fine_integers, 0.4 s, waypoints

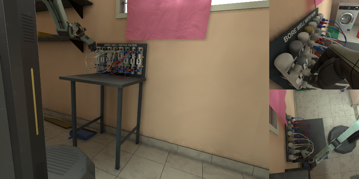R 819 150 970, 56 5 -83, -17 -97 -17, 0, tips 19 44 149, 22 68 151, 7 53 89, -13 48 80. Base. Camera -565 -648 887, 95 23 -20, 24 -97 5
81917,15025,96954,-28790,3195,-8725,0,1916,4378,14912,2196,6823,15109,747,5294,8906,-1339,4811,7978,0,0,0

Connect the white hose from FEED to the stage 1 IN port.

83051,15208,97209,-28782,3191,-8735,0,2394,7928,13339,2865,3157,13343,771,5248,8359,-1338,4818,7377,-6,0,-3
